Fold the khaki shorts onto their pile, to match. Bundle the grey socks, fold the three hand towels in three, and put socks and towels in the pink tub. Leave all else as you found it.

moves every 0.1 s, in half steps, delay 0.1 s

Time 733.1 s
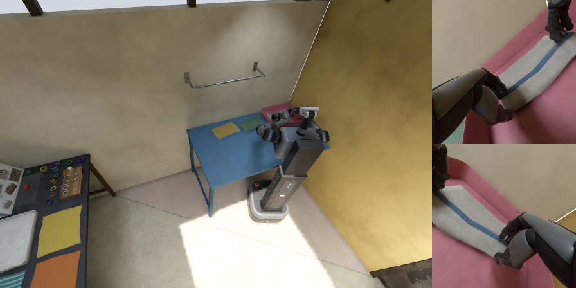C549 R735856683492598516454482587032t517522623i526571624m506571625r485571621e766816568 L690857659497599510531510405033t516478623i526429625m506429625r485429621e626817576

R502528496 L502528499
R501522497 L502522499
R501516497 L499516498
L499510498
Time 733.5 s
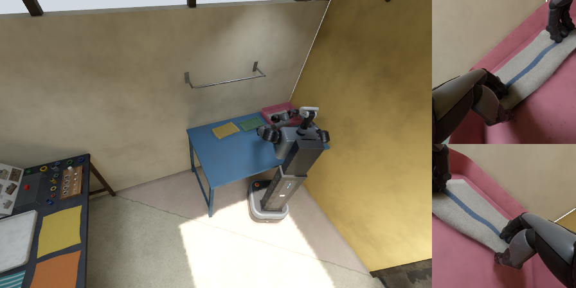C549 R736861683492598516454482587033t517522623i526571624m506571625r485571621e766817567 L690862659497599510531511405033t516478623i526429625m506429625r485429621e627819575

R499506498 Lt500499500m500500499
L500508500
hold
R500504500498500501500i500499500
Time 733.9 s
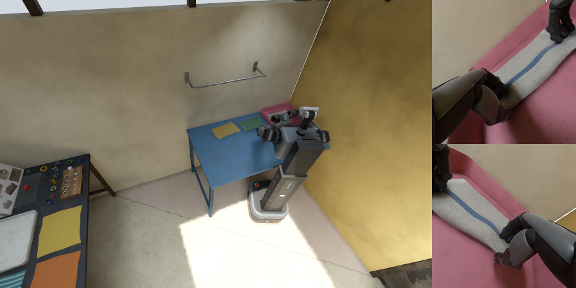C549 R736862682492598516454482587033t517522623i526571624m506571625r485571621e765818567 L690863659497599511531511405032t516478623i526429625m506428624r485429621e627819575

R501506502m500499500
R501508502 Li500501500
Lm500501501
hold
hold
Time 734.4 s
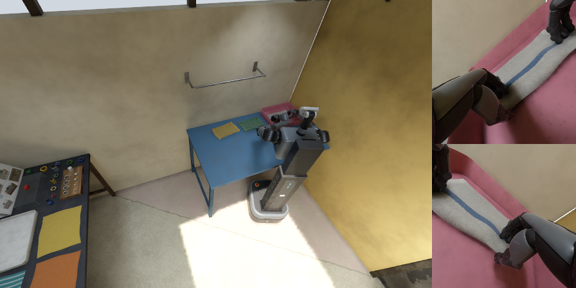C549 R736862683492598516454482587032t517522623i526571624m506571624r485571621e765818567 L690862659497599511531511405032t517478623i526429625m506429625r485429621e627819575

Rt500504500i500496500m500495500r500496500 Lt500496500i499506500m500505500r500505500
hold
Rt500504500i500496500r500496500 Li499506500m500505500r500505500
Rt500504500i500495500m500495500r500496500 Lt500496500i499507499m500505500r500505500
Rm500495500r500496500 Li499507499m500505500r500505500
